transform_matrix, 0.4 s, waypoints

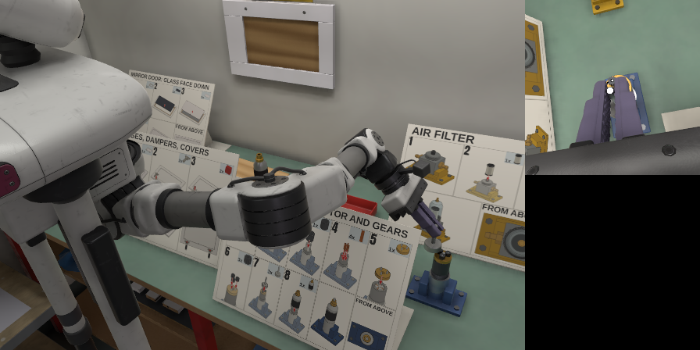R 669 -449 1011, 10 -71 -70, -99 -14 0, 7. Base. Camera -69 -676 1638, 61 58 -55, 65 -76 -9
matrix: 0.093 -0.991 0.098 0.669 -0.692 -0.135 -0.709 -0.449 0.715 -0.002 -0.699 1.011; gripper: 0.007
base: 0.000 0.000 0.000

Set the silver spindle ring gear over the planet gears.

matrix: 0.092 -0.991 0.093 0.671 -0.696 -0.131 -0.706 -0.458 0.712 0.000 -0.702 1.012; gripper: 0.000
